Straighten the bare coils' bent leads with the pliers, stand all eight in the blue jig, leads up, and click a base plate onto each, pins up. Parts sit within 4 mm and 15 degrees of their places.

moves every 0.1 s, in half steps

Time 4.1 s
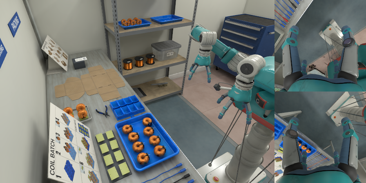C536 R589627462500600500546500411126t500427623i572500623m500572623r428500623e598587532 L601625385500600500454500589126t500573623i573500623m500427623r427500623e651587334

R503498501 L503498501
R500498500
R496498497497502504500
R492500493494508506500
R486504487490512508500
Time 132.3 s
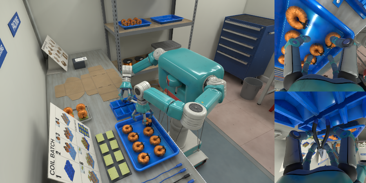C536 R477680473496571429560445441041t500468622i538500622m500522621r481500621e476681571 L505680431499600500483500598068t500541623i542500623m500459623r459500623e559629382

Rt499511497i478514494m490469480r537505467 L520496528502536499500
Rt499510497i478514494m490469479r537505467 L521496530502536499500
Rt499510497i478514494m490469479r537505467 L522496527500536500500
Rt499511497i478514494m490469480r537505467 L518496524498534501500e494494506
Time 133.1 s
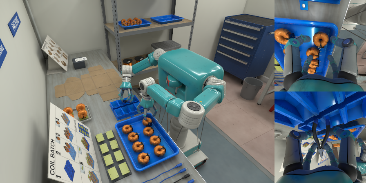C536 R477680473496571429560445441041t500468622i538500622m500522621r481500621e476681571 L512680440500600500527500596068t500541623i542500623m500459623r459500623e558629383

Rt499511496i478514494m490469479r537505467
Rt499511496i478514494m490469479r537505467
Rt499511497i478514494m490469480r537505467 L503498501
Rt499511497i478514494m490469480r537505467
Rt499511497i478514494m490469480r537505467
Rt499511497i478514494m490469480r537505467
Rt499511497i478514494m490469480r537505467
Rt499511496i478514494m490469479r537505467
Rt499511496i478514494m490469479r537505467
Rt499511496i478514494m490469479r537505467
Rt499511497i478514494m490469480r537505467
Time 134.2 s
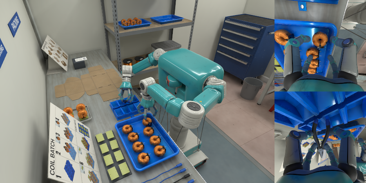C536 R477680473496571429560445441041t500468622i538500622m500522621r481500621e476681571 L512680440500600500528500596068t500541623i542500623m500459623r459500623e558629383

Rt499511497i478514494m490469480r537505467
Rt499511497i478514494m490469480r537505467 L501498502
Rt499511497i478514494m490469480r537505467
Rt499511497i478514494m490469480r537505467
Rt499511496i478514494m490469479r537505467
Rt499511496i478514494m490469479r537505467
Rt499511496i478514494m490469479r537505467 L503502501500502500500
Rt499511497i478514494m490469480r537505467 L501522497500504500500
Rt499511497i478514494m490469480r537505467 L499544494500506500500
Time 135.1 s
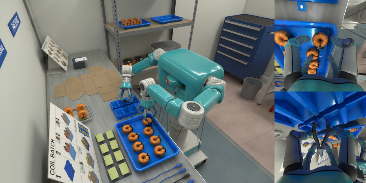C536 R477680473496571429560445441041t500468622i538500622m500522621r481500621e476681571 L512682440500600500529500596068t500541623i542500623m500459623r459500623e557630383

Rt499511497i478514494m490469480r537505467 L499558494
Rt499511497i478514494m490469480r537505467 L500558496500504500500
Rt499511497i478514494m490469480r537505467 L502546499
Rt499511496i478514494m490469479r537505467 L500528500
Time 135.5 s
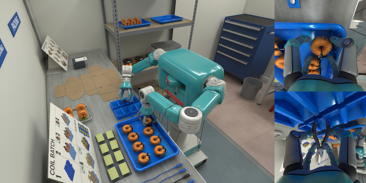C536 R477680473496571429560445441041t500468622i538500622m500522621r481500621e476681571 L512694439500600500532500595068t500541623i542500623m500459623r459500623e558637383

Rt499511496i478514494m490469479r537505467 L501512502
Rt499511496i478514494m490469479r537505467
Rt499511497i478514494m490469480r537505467 L503498501
Rt499511497i478514494m490469480r537505467
Rt499511497i478514494m490469480r537505467 Lt500496500i496500500m500504500r504500500
Rt499511497i478514494m490469480r537505467 Lt500495500i495500500m500505500r505500500
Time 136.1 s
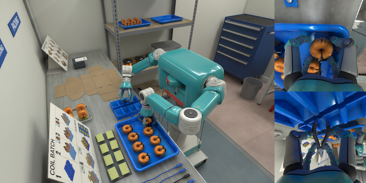C536 R477680473496571429560445441041t500468622i538500622m500522621r481500621e476681571 L512696439500600500532500595067t500541623i541500623m500460623r460500623e557638383

Rt499511497i478514494m490469480r537505467 Lt500495500i495500500
Rt499511496i478514494m490469479r537505467 Lt500501500i495500500m500505500r505500500
Rt499511496i478514494m490469479r537505467 Li495500500m500505500r501500500
Rt499511496i478514494m490469479r537505467 Li495500500m500505500r499500500
Rt499511497i478514494m490469480r537505467 Lt500496499i495500499m500504499r505500499
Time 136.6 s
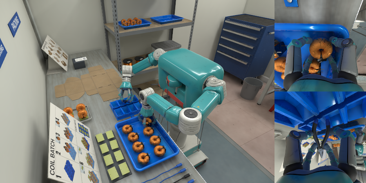C536 R477680473496571429560445441041t500468622i538500622m500522621r481500621e476681571 L512696439500600500532500595061t500540623i536500623m500465623r463500623e558638383

Rt499511497i478514494m490469480r537505467 Lt500488498i485500496m500514496r516500496
Rt499511497i478514494m490469480r537505467 Lt500481495i476500491m500524491r526500491
Rt499511497i478514494m490469480r537505467 Lt500481495i473500490m500527490r528500490
Rt499511497i478514494m490469480r537505467 Lm500526490
Rt499511496i478514494m490469479r537505467
Rt499511496i478514494m490469479r537505467
Rt499511496i478514494m490469479r537505467 Lt500482494
Rt499511497i478514494m490469480r537505467
Rt499511497i478514494m490469480r537505467 L501492502
Rt499511497i478514494m490469480r537505467 L501470502
Rt499511497i478514494m490469480r537505467 L498442501500498500500
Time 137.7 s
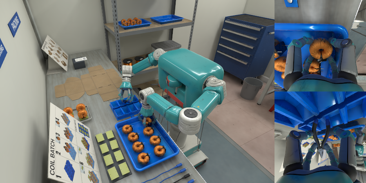C536 R477680473496571429560445441041t500468622i538500622m500522621r481500621e476681571 L512694439500600500532500595056t500536623i534500623m500467623r465500623e557637383

Rt499511496i478514494m490469479r537505467 L493422499501486497500
Rt499511496i478514494m490469479r537505467 L486414499500472496500
Rt499511496i478514494m490469479r537505467 L478438501501458493500
Rt499511497i478514494m490469480r537505467 L471466502501448490500
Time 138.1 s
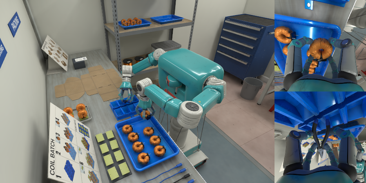C536 R477680473496571429560445441041t500468622i538500622m500522621r481500621e476681571 L509679439503600501514499599056t500536623i534500623m500467623r465500623e556629385

Rt499511497i478514494m490469480r537505467 L469482501503442489500
Rt499511497i478514494m490469480r537505467 L469482501501442490500
Rt499511497i478514494m490469480r537505467 L470482500501442490500
Rt499511497i478514494m490469480r537505467 L470484500501442490500
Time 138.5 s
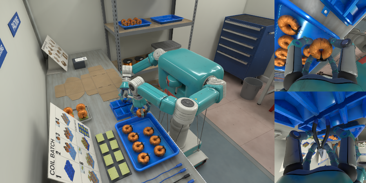C536 R477680473496571429560445441041t500468622i538500622m500522621r481500621e476681571 L502676439510599506471498596056t500536623i534500623m500467623r465500623e552628389

Rt499511496i478514494m490469479r537505467 L470484500501442490500
Rt499511496i478514494m490469479r537505467 L469482501501442490500
Rt499511496i478514494m490470479r537505467 L469482501502442492500
Rt499511497i478514494m490469480r537505467 L470482500504442491500e488486516
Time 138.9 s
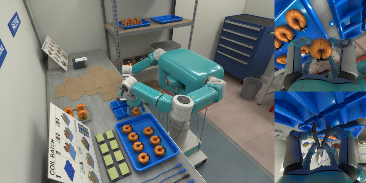C536 R477680473496571429560445441041t500468622i538500622m500522621r481500621e476681571 L495674439514598513433500574056t500536623i534500623m500467623r465500623e548627393

Rt499511497i478514494m490469480r537505467 L470482500503442489500e488488516
Rt499511497i478514494m490469480r537505467 L470482500501442490500
Rt499511497i478514494m490469480r537505467 L470484500501442490500
Rt499511496i478514494m490469479r537505467 L470480500501442490500i474499490m501525490r527499490
